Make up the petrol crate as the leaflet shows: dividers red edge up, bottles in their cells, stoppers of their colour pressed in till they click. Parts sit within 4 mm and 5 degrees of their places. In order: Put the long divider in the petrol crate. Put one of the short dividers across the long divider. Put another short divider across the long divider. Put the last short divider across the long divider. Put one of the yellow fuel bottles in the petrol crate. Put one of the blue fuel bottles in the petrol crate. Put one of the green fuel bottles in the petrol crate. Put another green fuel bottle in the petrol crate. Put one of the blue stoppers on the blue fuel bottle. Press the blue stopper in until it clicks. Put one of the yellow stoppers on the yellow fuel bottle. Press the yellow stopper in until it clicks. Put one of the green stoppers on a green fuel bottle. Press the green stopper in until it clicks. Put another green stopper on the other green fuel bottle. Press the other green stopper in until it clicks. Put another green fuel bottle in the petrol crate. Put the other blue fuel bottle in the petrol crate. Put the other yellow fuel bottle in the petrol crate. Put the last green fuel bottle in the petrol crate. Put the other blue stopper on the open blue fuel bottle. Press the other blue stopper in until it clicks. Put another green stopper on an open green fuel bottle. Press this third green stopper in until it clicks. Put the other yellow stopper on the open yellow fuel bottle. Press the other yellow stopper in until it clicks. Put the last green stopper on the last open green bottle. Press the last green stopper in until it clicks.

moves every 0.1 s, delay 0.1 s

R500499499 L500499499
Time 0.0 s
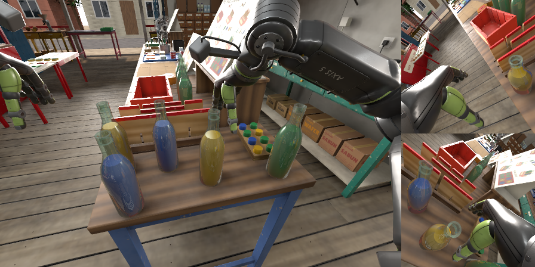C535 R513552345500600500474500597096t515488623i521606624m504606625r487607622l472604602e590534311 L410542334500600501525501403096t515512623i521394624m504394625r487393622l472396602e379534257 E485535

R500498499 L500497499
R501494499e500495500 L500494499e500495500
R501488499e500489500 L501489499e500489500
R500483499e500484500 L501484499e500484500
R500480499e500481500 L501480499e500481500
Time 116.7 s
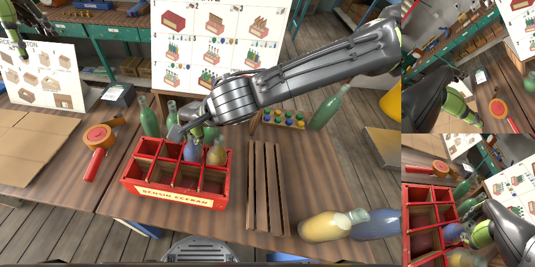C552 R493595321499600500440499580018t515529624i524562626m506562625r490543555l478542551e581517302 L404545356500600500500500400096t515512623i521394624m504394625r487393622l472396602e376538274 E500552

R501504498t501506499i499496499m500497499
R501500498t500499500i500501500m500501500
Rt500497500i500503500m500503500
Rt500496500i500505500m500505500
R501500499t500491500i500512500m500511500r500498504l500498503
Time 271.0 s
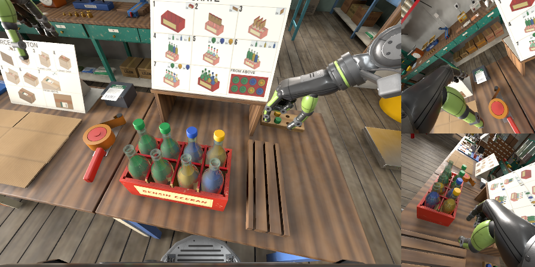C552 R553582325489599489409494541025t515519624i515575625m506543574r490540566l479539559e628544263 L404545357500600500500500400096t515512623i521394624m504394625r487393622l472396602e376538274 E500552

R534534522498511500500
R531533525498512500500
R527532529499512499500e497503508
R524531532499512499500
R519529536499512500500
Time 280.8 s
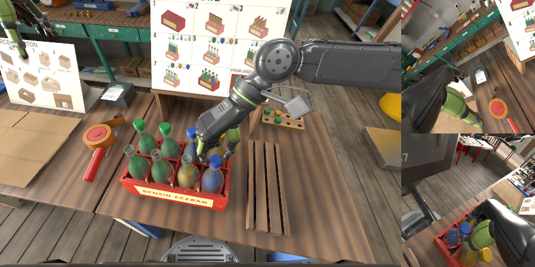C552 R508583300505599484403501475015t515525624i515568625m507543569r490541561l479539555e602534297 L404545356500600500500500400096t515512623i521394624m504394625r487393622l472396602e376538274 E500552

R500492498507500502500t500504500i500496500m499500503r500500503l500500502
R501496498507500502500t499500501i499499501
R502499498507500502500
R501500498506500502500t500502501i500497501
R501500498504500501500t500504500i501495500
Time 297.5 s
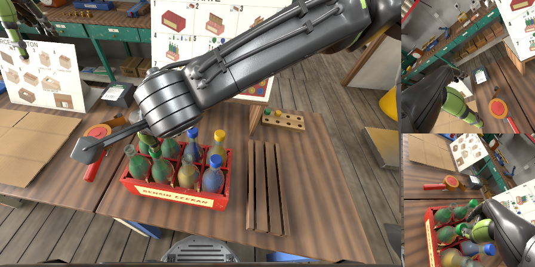C552 R471583306500600500439500580002t515540624i515571625m507544574r490540566l478539560e558507302 L404545357500600500500500400096t515512623i521394624m504394625r487393622l472396602e376538274 E500552

R502510499t500503499i501496500l501500499
R502512500499500499500t500506497i501490498m500500498r500500498l501500498
R502514500t501509496i502486497m500500497r500500497l501500497
Ri501488497m500500497r500500497
R502511500t500502500i500494499m500500497r500500497l500500497
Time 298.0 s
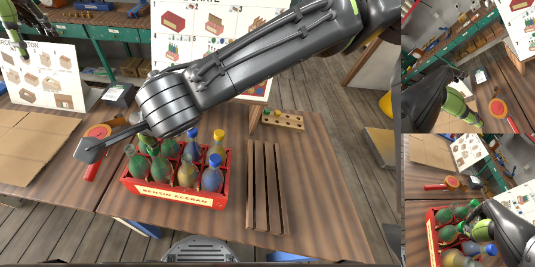C552 R471584307499600500439500580000t516547622i516566625m507544571r490540563l479539557e557508304 L404545357500600500500500400096t515512623i521394624m504394625r487393622l472396602e376538275 E500552

R502503500i500496499m500500497r500500497e497497498
R502495500t500500501m500500497r500501498
R502494499l500501499
R502495498t500502500i500497500r500501499l500501499
Rt500503499i500496500m500500499r499501499l500501499
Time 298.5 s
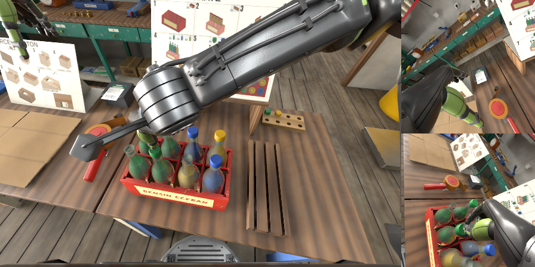C552 R471582306501600499439501580000t516548622i516562624m507544568r490541560l479540555e558506301 L404545357500600500500500400096t515512623i521394624m504394625r487393622l472396602e377538274 E500552

Rt499495502i499500502m499500507r500499506l500499505
Ri500499501r500499506
Ri500497501
Ri501494500
Ri501494500
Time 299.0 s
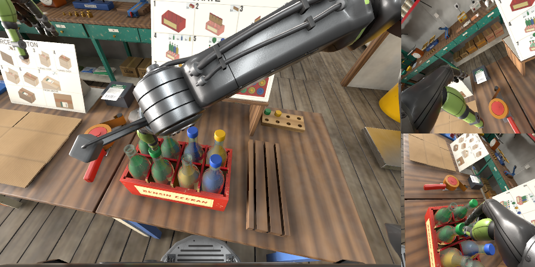C552 R471582306501600500439501580000t515543624i516559626m506544574r490540566l478539559e558506301 L404545356500600500500500400096t515512623i521394624m504394625r487393622l472396602e376538274 E500552

R501499499i501493500
R501499499501500500500
Rt501506498i501493498m500500499
Rt501510497i501490496m500500497r500500497l501500497
Rt501506498i501495498
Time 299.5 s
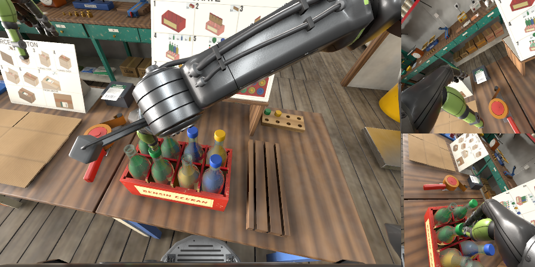C552 R471582306501600500439500580000t515543625i516553626m506544573r490540565l479539559e558506301 L404545356500600500500500400096t515512623i521394624m504394625r487393622l472396602e376538274 E500552

R503496499t501504499i501497499l501500498
R507489501t501496500i500504500r500500501l500500501
R515484504500501501500t501483500i499515500m500500502r500500502
R529485509500502500500t500477500i498520500l500500502
R542490514500503500500r500500502l500500502
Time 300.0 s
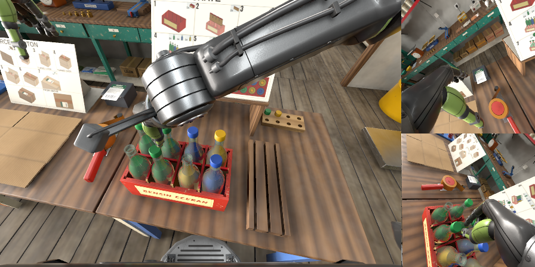C552 R478577309501600500441500580011t515529625i516566626m506544573r490540565l479539558e567505299 L404545356500600500500500400096t515512623i521394624m504394625r487393622l472396602e377538274 E500552

R548495517500504500500m500500501e548505490
R550497518500504500500e548507487
R550498518500504500500e548510485
R549499518500504500500e546513483
R550500518500504499500e544516480
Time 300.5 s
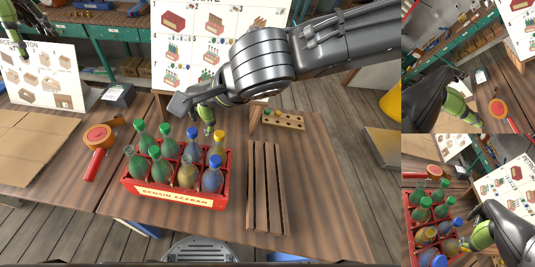C552 R504576319500600500447500585025t515519625i515574626m506544574r490540566l479539560e593510292 L404545356500600500500500400096t515512623i521394624m504394625r487393622l472396602e376538274 E500552

R550501518500505499500e542517478
R550501517500505500500e538519477
R550501518500504500500e535519475
R550502519500504499500
R549502521500505499500
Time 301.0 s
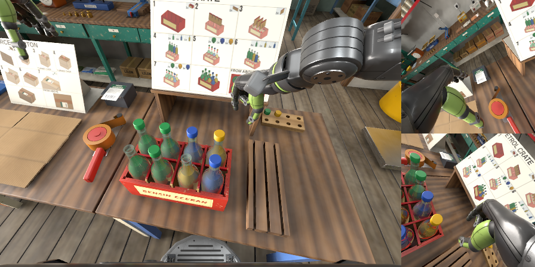C552 R531576330500600500454500589025t515519625i515574626m506544574r490540566l479539560e614520278 L404545356500600500500500400096t515512623i521394624m504394625r487393622l472396602e376538274 E500552

R548502522500505500500
R548502523500504500500
R546502524500504499500e513512485
R545501527501505499500e508508490
R544501530501505500500e505508495
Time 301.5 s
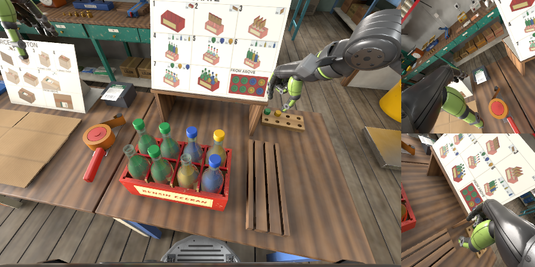C552 R557578344500600500462500592025t515519625i515574626m506544574r490540566l479539560e623529269 L404545357500600500500500400096t515512623i521394624m504394625r487393622l472396602e376538274 E500552

R541502532500504500500
R538501534500504500500
R535501537500505499500
R530502541501505499500
R525503544501504500500e484498526
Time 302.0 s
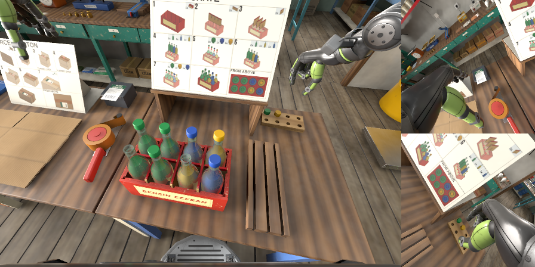C552 R577579364500600499470501595025t515519625i515574626m506544574r490540566l479539560e621532274 L404545357500600500500500400096t515512623i521394624m504394625r487393622l472396602e376538274 E500552

R521508545501504500500
R518515544501505499500
R515527538501505499500
R512536531501505500500
R509543522501505500500
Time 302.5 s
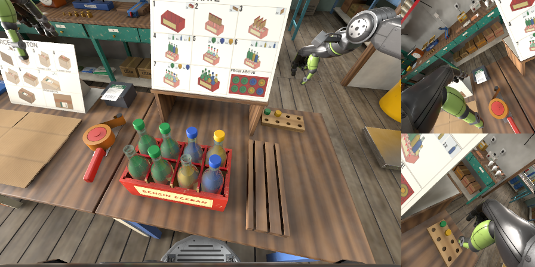C552 R586591386500600499478501597025t515519625i515574626m506544574r490540566l479539560e611537289 L404545356500600500500500400096t515512623i521394624m504394625r487393622l472396602e376538274 E500552

R506548515501504500500e486521519
R503551509501504500500
R501551505501504500500
R500550501501504500500
R500546499501504500500
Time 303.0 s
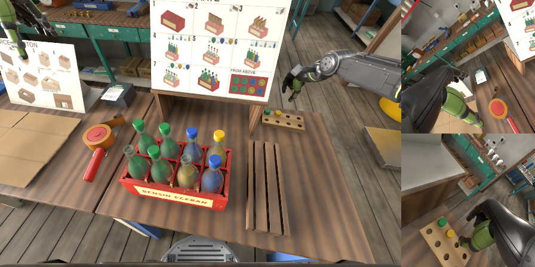C552 R588619392499600500485500599025t515519625i515574626m506544574r490540566l479539560e605549296 L404545356500600500500500400096t515512623i521394624m504394625r487393622l472396602e376538274 E500552

R500535498
R500522498e493510506
R500510499e494504505
R499501499500500499500e496503504
R499499498
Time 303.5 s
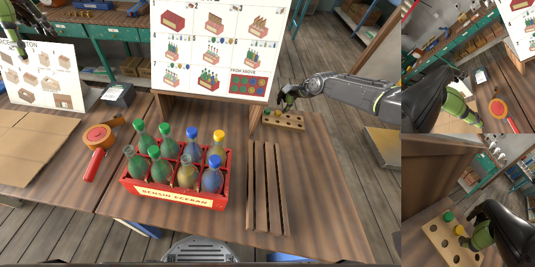C552 R588630392500600500487500599025t515519625i515574626m506544574r490540566l479539560e603555297 L404545356500600500500500400096t515512623i521394624m504394625r487393622l472396602e376538274 E500552

hold
hold
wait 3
R499498499
hold
hold
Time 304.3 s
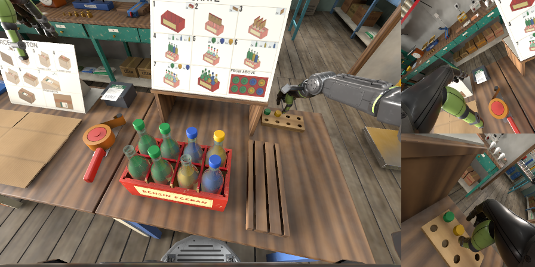C552 R588630392500600500487500599025t515519625i515574626m506544574r490540566l479539560e603555297 L404545356500600500500500400096t515512623i521394624m504394625r487393622l472396602e376538274 E500552

hold
R500509498t500503500i500497500
R500519498t500506500i500493500
R500522499t500506500i500493500
R500518499t500505500i500492500
R500510499t500505500i500492500
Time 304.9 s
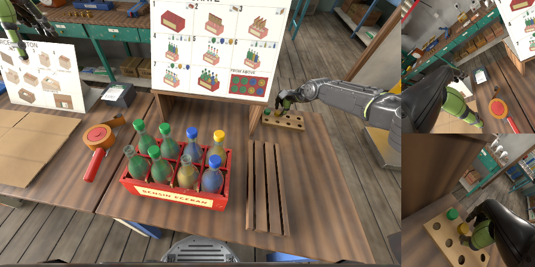C552 R588638392500600500487500599016t515525625i515568626m506544574r490540566l479539560e601560299 L404545356500600500500500400096t515512623i521394624m504394625r487393622l472396602e376538274 E500552

Rt500505500i500497499
Rt500502500i500495499
Rt500507498i501491497m500500499r500500499l500500499
Rt501511497i502485496m500500497r500500497l500500497
Rt501514496i502484495l501500497
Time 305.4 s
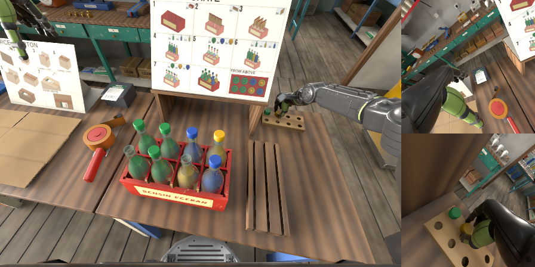C552 R588640392500600500487500599013t515526625i515565626m506544574r490540566l479539559e600561299 L404545356500600500500500400096t515512623i521394624m504394625r487393622l472396602e376538274 E500552

Rm500500497r500500497
Rm500500497r500500497l501501498
Rm500500497l501500498
Rt501513497m500500497r500500497l500500498
R501496498m500500497r500500497l500500498
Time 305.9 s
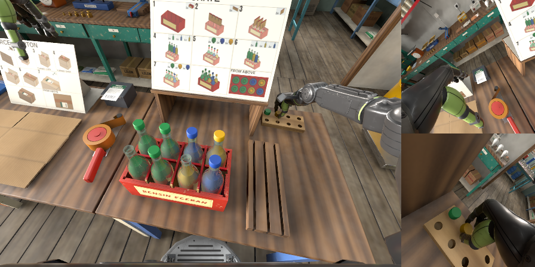C552 R588640392500600500487500599012t515527624i515564626m506544569r491540561l479540555e600561299 L404545356500600500500500400096t515512623i521394624m504394625r487393622l472396602e376538274 E500552

R501486498
R500472498t501513496i502486496m500500497r499501498l500501498
R498460494500496500500e511477494
R498452489500491500500m500500497r500501498l500501498e516474489
R496451481500487501500e520478483
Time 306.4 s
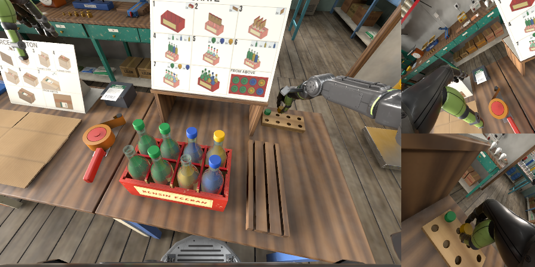C552 R588627391500600500483500599012t515527624i515564626m506544565r490540558l479541552e606551295 L404545356500600500500500400096t515512623i521394624m504394625r487393622l472396602e376538274 E500552

R494454473500484501500e523481477
R492460465500483500500m500501499r499502499l500501499
R490467458500483500500
R488475453499483501500
R485479451499483501500
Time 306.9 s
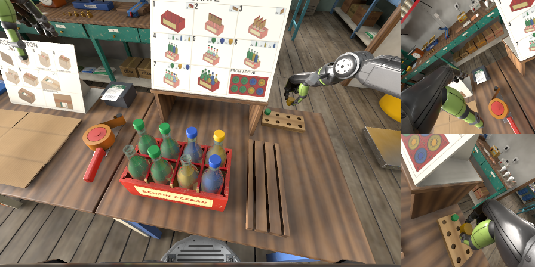C552 R584605373500600501455499589013t515527624i515564626m506545563r490542556l478542551e620544279 L404545356500600500500500400096t515512623i521394624m504394625r487393622l472396602e376538274 E500552

R480481452499483500500e516496472
R476481455499483500500e512495476
R471481458499483501500e508497483 L500499499
R466480461499483501500
R463479464500483500500
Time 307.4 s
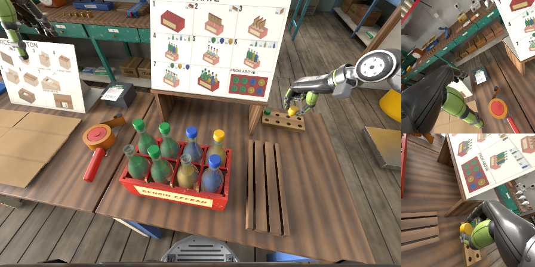C552 R571595349500600501430499571013t515527624i515564626m506545563r490542556l478542551e626542267 L404545356500600500500500400096t515512623i521394624m504394625r487393622l472396602e376538274 E500552

R461480466500483500500
R459480468499483500500
R458480471499483501500
R457481473499484501500e491488515
R456481473500483500500e488484518
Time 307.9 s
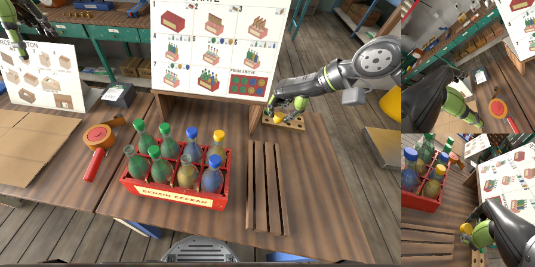C552 R550585332500600500411500545013t515527624i515564626m506545563r490542556l478542551e624538270 L404545357500600500500500400096t515512623i521394624m504394625r487393622l472396602e376538274 E500552

R456480475500483500500e486486521
R455480476500484501500e482486524
R455481477500484501500e478484526
R455482477500484500500e476484527
R455483477500484500500e472485528
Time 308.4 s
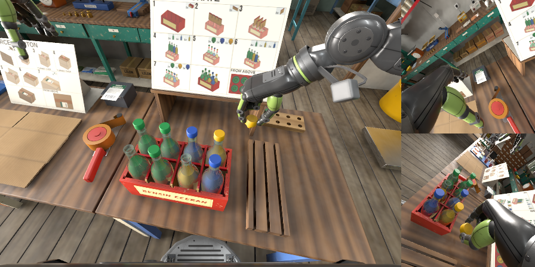C552 R525574319500600501401500516013t515527624i515564626m506545563r490542556l478542551e614529283 L404545357500600500500500400096t515512623i521394624m504394625r487393622l472396602e376538274 E500552

R454485476499483501500e469486528
R454487476499483501500
R454490476500484501500
R457497478500486501500
R462504480500488501500e465496521
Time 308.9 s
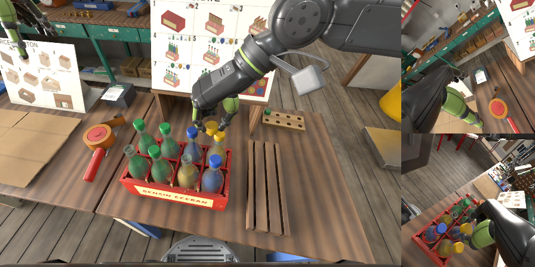C552 R499568307500600500401500485013t515527624i515564626m506545563r490542556l478542551e595523298 L404545356500600500500500400096t515512623i521394624m504394625r487393622l472396602e376538274 E500552

R475511486500493501500e476498513
R488515492500497500500
R498510496
R501503498501499501500
hold
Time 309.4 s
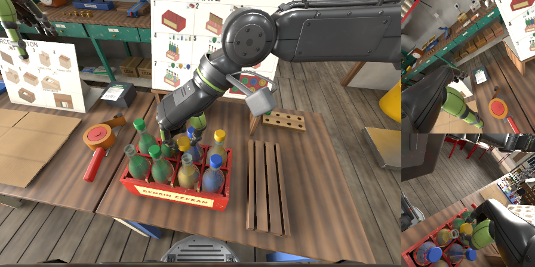C552 R490574302500600500403500475013t515527624i515564626m506545563r490542556l478542551e588523302 L404545356500600500500500400096t515512623i521394624m504394625r487393622l472396602e376538274 E500552

hold
R502507499
R502515499
R503516499
R503513499
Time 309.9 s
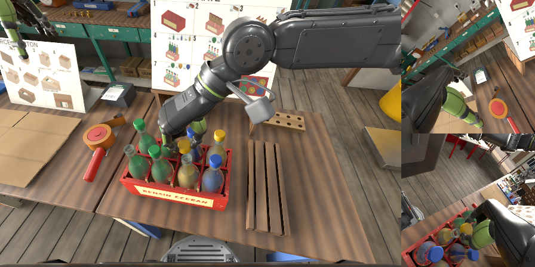C552 R490578302500600501403500475013t515527624i515564626m506545563r490542556l478542551e588525303 L404545356500600500500500400096t515512623i521394624m504394625r487393622l472396602e376538274 E500552

R502510499
R501508499
R501508499
R501507498t500513497r500501500
R501504498
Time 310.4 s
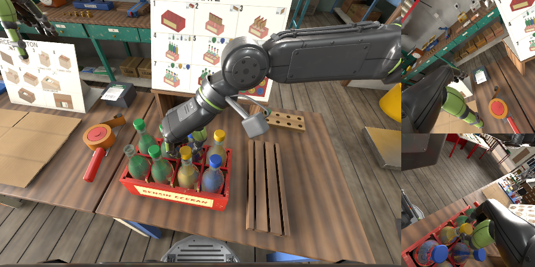C552 R490584302500600501403500475013t515527624i515564626m506545563r490543556l478542551e588528304 L404545356500600500500500400096t515512623i521394624m504394625r487393622l472396602e376538274 E500552

hold
hold
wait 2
R502499499
hold
R502499499
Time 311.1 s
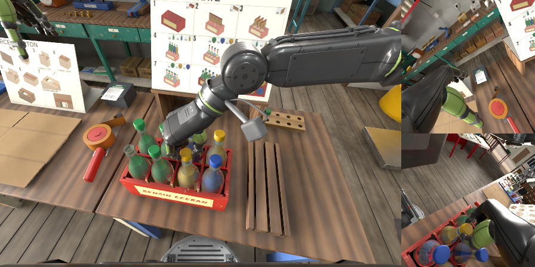C552 R490585302500600501403500475013t515527624i515564626m506545563r490543556l478542551e589528303 L404545356500600500500500400096t515512623i521394624m504394625r487393622l472396602e376538274 E500552

hold
hold
R501502499t500507498i501493498
R501503499t501500500i500499500
R501502499t500498500i500502500
R502499499t500496500i500504500e498498500
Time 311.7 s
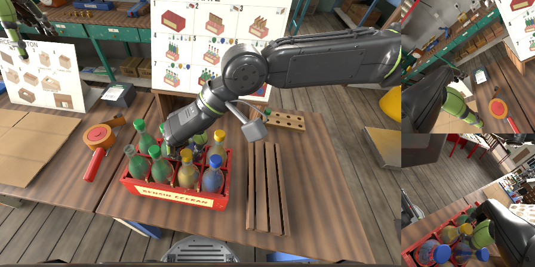C552 R491585302500600501403500475015t515526624i515565626m506545563r490543556l478542551e589529304 L404545356500600500500500400096t515512623i521394624m504394625r487393622l472396602e376538274 E500552

R502495499t500494500i500507500m500500502r500499502l500499501e499495499
R501490499t500505500i500499499m500498512r500497510l501497509
R501488501t500506500i500498499
R500489502i500499500
R500493501t500505500
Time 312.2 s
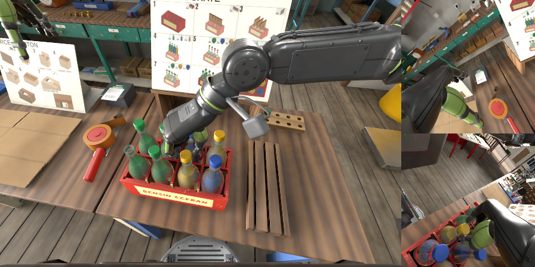C552 R491582302500600501403500475013t515527624i515568625m506543573r490540565l479539559e589527303 L404545356500600500500500400096t515512623i521394624m504394625r487393622l472396602e376538274 E500552

hold
Rt500504500
Rt500504500
R502500499t500504500
R502501499t500504500
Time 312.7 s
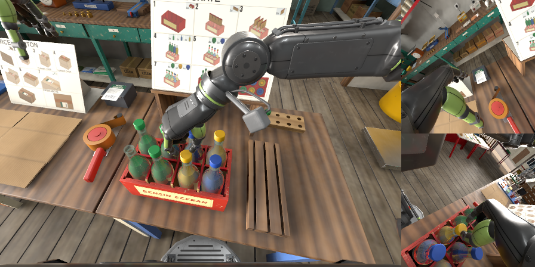C552 R490581303500600501403500475008t515533624i515569626m506543574r490540566l479539560e589527303 L404545356500600500500500400096t515512623i521394624m504394625r487393622l472396602e376538274 E500552

R501501499t500504500
R501501499t500504500
R501503499t500504500
R501506498t500504500
R501508498t500504500
